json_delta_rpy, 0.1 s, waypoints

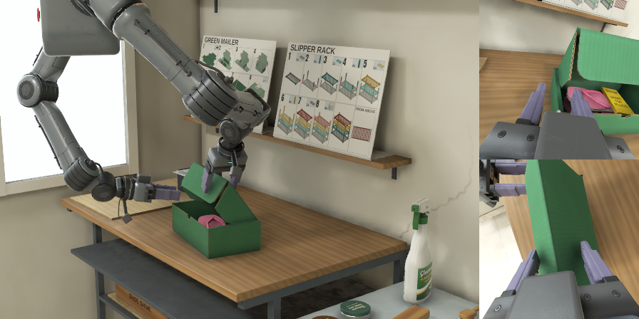R 348 16 178, -13 48 -86, 98 21 -3, 71. L 244 195 114, 98 9 -18, 9 -100 1, 45. Base. Camera -10 -1869 695, 21 95 -23, 98 -22 0

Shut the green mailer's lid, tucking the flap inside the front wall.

{"right": {"position": {"x": 0.9, "y": 0.8, "z": 0.3}, "rotation": {"roll": 0.1, "pitch": -0.7, "yaw": 0.0}}, "left": {"position": {"x": 11.7, "y": 35.9, "z": 0.2}, "rotation": {"roll": -0.1, "pitch": 5.1, "yaw": -14.8}}, "base": {"forward": -0.5, "left": 0.2, "turn_left": 0.0}}
